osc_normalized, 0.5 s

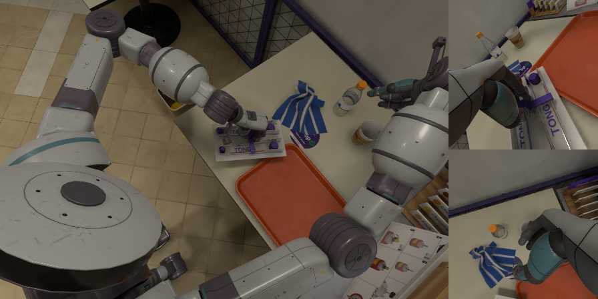R 958 -40 1109, -28 56 -78, 68 -46 -57, 46, tips 21 25 153, 34 91 155, 9 91 154. L 624 130 881, 0 1 -100, -93 36 0, 12, tips 21 -41 152, 35 -73 155, 8 -73 155. Base. Camera 287 -149 1884, 21 26 -94, 84 -54 3

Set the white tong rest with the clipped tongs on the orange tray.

[0.000, 0.000, 0.000, 0.000, 0.000, 0.000, 0.22, 0.000, 0.000, 0.000, 0.000, 0.000, 0.000, 0.000, 0.000, 0.000, 0.062, -0.691, 0.001, 0.002, -0.008, -0.584, 0.99, 0.000, 0.000, 0.000, 0.000, 0.000, 0.000, 0.000, 0.000, 0.000, 0.000, 0.000, 0.000]
